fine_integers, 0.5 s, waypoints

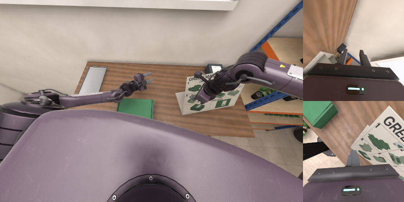R 418 -141 1047, 7 20 -98, 94 -35 0, 0. L 548 154 974, 84 -49 -23, 44 37 82, 38. Base. Camera 112 20 1558, 40 12 -91, 28 -96 0
41838,-14087,104717,-24673,-17210,-2558,0,54758,15449,97379,12586,13108,3409,3775,0,0,0

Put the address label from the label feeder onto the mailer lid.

41867,-14221,104689,-24672,-17215,-2577,0,54781,15321,97385,12599,13113,3426,3775,10386,-6501,-2475
